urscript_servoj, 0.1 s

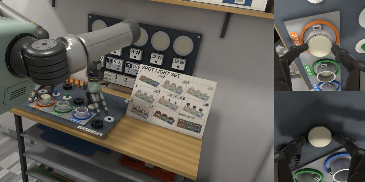R joints 104 21 -124 97 -60 9 -75, 528 -120 35, 0 -1 -100, -49 -87 1, 56, tips 0 -37 145, 23 103 129, 0 36 147, -23 102 129. L joints 105 27 -115 121 -67 2 -13, 422 109 71, 0 0 -100, 97 -25 0, 45, tips 0 33 145, 23 -94 136, 0 -30 146, -23 -91 138. Torso joints 702. Base. Camera -389 -651 626, 87 27 -41, 35 -93 13
servoj([1.8158, 0.3583, -2.1648, 1.7016, -1.0539, 0.1560, -1.3128]) # right
rq_move(142) # right
set_thumb([0.000, -0.037, 0.145]) # right
set_index([0.023, 0.103, 0.129]) # right
set_middle([0.000, 0.036, 0.147]) # right
set_ring([-0.023, 0.102, 0.129]) # right
servoj([1.8409, 0.4765, -2.0147, 2.1192, -1.1736, 0.0368, -0.2251]) # left
rq_move(163) # left
set_thumb([0.000, 0.033, 0.145]) # left
set_index([0.023, -0.094, 0.136]) # left
set_middle([0.000, -0.030, 0.146]) # left
set_ring([-0.023, -0.091, 0.138]) # left
set_torso([0.702])
set_base([0.000, 0.000, 0.0000])

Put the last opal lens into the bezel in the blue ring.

servoj([1.8074, 0.3559, -2.1674, 1.6953, -1.0490, 0.1505, -1.3156]) # right
rq_move(140) # right
set_thumb([0.000, -0.038, 0.145]) # right
set_index([0.023, 0.102, 0.129]) # right
set_ring([-0.023, 0.103, 0.129]) # right
servoj([1.8369, 0.4757, -2.0171, 2.1156, -1.1717, 0.0330, -0.2281]) # left
rq_move(194) # left
set_thumb([0.000, 0.030, 0.144]) # left
set_index([0.023, -0.096, 0.134]) # left
set_middle([0.000, -0.024, 0.146]) # left
set_base([0.000, 0.000, 0.0003])
